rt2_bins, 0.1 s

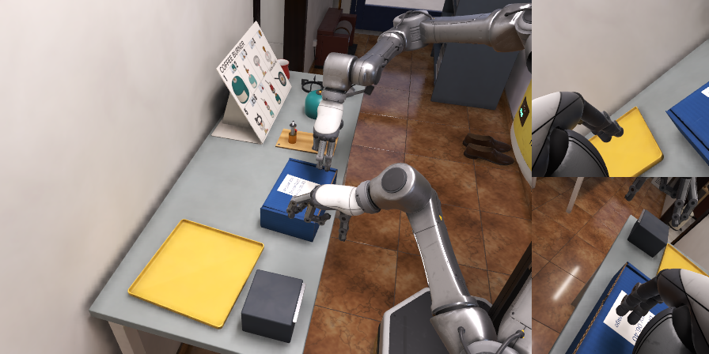R 540 -112 148, -1 -14 -99, 13 98 -14, 89, tips 10 -1 134, 26 104 136, 7 103 136, -11 43 72. L 527 183 173, 24 -4 -97, -96 13 -24, 104, tips 9 10 133, 25 -108 136, 7 -112 136, -11 -43 71. Base. Camera 480 854 875, 19 -74 -65, -97 -24 0

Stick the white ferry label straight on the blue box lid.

0 124 115 133 128 128 128 0 128 126 127 128 129 127 128 130 127 128 128 128 128 128 128 128 128 128 0 128 128 128 128 128 128 128 128 128 128 128 128 128 128 128
